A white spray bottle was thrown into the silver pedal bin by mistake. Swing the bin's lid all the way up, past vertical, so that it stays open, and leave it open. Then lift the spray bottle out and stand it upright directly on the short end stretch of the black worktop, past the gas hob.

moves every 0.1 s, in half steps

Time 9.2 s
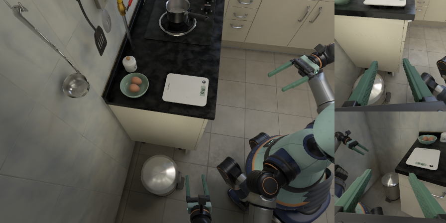C564 R605669363413534464470521593080e683710409 L520710277498557582600494507051e571719199

L465602485482478500493
L470602486482480500500
L474602489485480501494e533510498
L480584492489484501500e527514499
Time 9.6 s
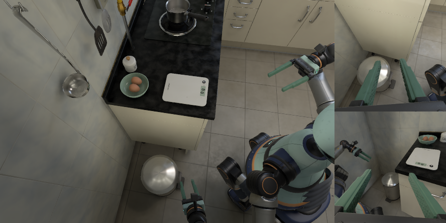C564 R605669363413534464470521593080e683710409 L513733274486567573597496522038e579721198

L489552497494490501500e516510501
L495530498496494500500
L497526499496496500500
L499526498497496499500e508514502
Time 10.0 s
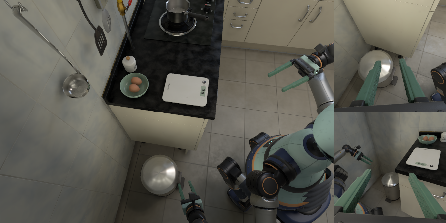C564 R605669363413534464470521593080e683710409 L512741274482569570596498528038e582723198

L497526499498496501500e506524506
L496526502498496501500e511478494
L495526503497496499494e517402480
Re500498500 L501520506499500498500e509350484
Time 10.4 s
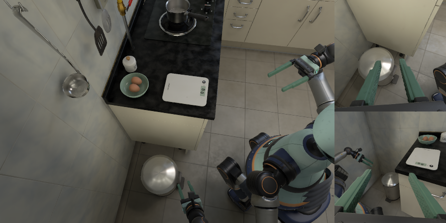C564 R605669363413534464470521593080e683710409 L511748274480571568595498531036e584716197

L504518507e498334501
L496520497498494501500e488348520
L493522490496492502500e489398522
L496522493498494501500e492460511
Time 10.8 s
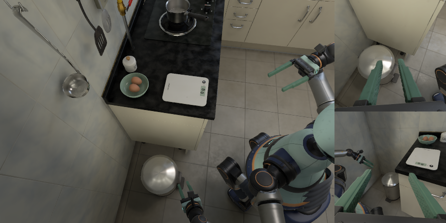C564 R605669363413534464470521593080e684710409 L511752274478572566595499533032e582685199

L499518498500496500500e498494501
L500516500498496501500
L501520502
L501520502500498500500
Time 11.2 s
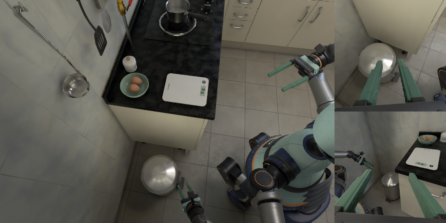C564 R605669363413534464470521593080e684710409 L511756273476572565594499535032e581685200

L500518500500498500500
L500518500498496501500
L501532502498496501495
L505566504497492499500
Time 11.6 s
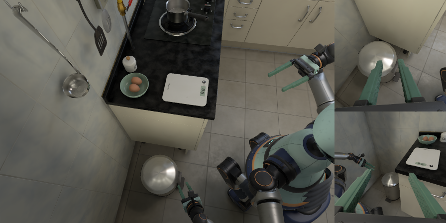C564 R605669363413534464470521593080e684710409 L511761274474572564593500537028e579685200

L506594508497488499494
L513604511498488501500
L515600512501488502494
L516600514500490500500
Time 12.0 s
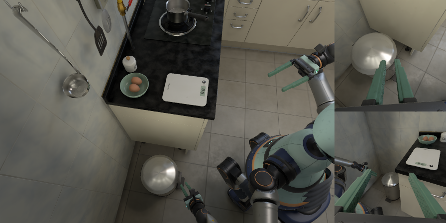C564 R605669363413534464470521593080e684710409 L513782276469572562589500545016e568691200

L519602515500490500495
L521602514500490500500
L517592511500490500497e450564517
L512570505498492501500e428528536
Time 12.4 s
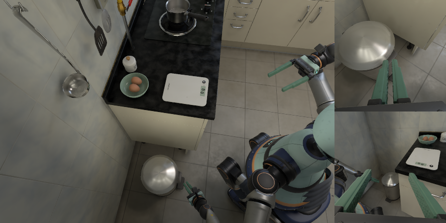C564 R605669363413534464470521593080e684710409 L517804280464571560586500551006e556705203

L508552502498494501500e392494569
L510546506500496500500e385494586
L512546510502496499500e406516584
L511554508500494500500
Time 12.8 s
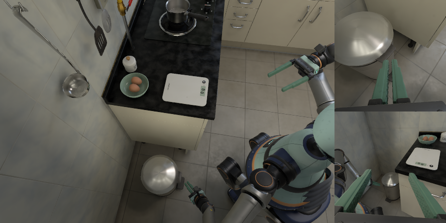C564 R605669363413534464470521593080e684710409 L520815281462571559584500554006e534706219

L512564510500492500494
L512558510500494500500
L508542507501496502500e478544548
L504522503
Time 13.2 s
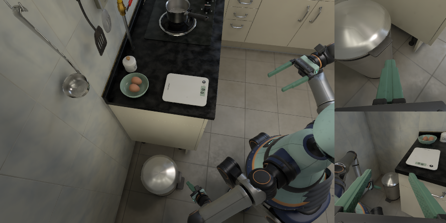C564 R605669363413534465470521593080e684710409 L522825283460571558582499557000e523717236

L501508502498498501500
L499500503
hold
hold
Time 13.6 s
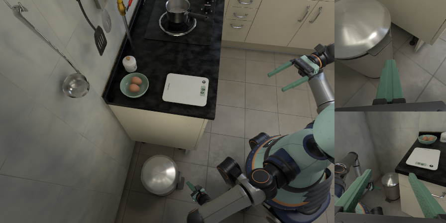C564 R605669363413534464470521593080e684710409 L522827283459571558581500558000e523719237

L491518505
L481538512e497530520
L477550517e501542520
L473552514499500498500e504540516
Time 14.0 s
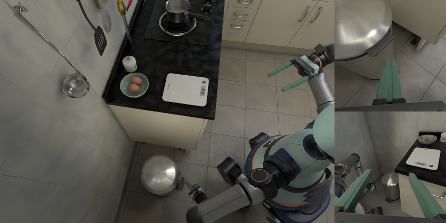C564 R605669363413534464470521593080e684710409 L519834285459571558581500558000e523724240

L469540514e505528509
L467520511e504514500
L470500507
L475486504
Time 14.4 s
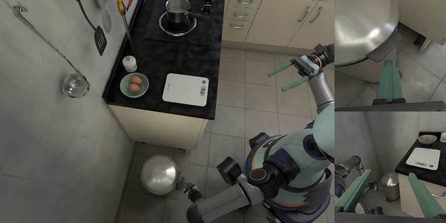C564 R605669363413534464470521593080e684710409 L512839288459571558582500558000e523728241

L484470504
L495458503
L494440501500496500500
L491426505500494500500
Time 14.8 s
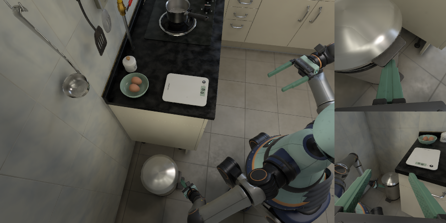C564 R605669363413534464470521593080e684710409 L510831288459571557581500559000e524720235

L480416509501492502500
L468410512500492500500
L457412516500492500500
L447412519500490500500
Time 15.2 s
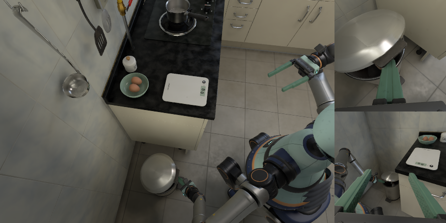C564 R605669363413534464470521593080e684710409 L504812290456572553577500564000e529706225

L445414520499490498500
L443414521498492496500
L440422523498492496500
L435426523496492497500
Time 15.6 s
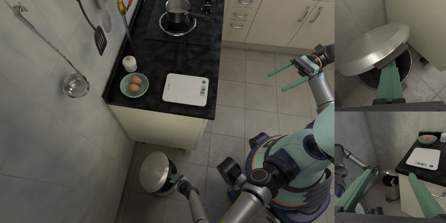C564 R605669363413534464470521593080e684710409 L492794293453574548572500570000e534695220

L430432521496492497500
L425438517498490496500
L421446517499490498500e484462538
L418452516497490499500e480462547
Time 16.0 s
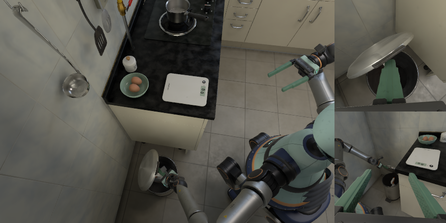C564 R605669363413534465470521593080e684710409 L476781296452576543567500575000e531685227

L423462516498490496500
L423468516499492498500
L427476516499492498500
L435484514499492498500
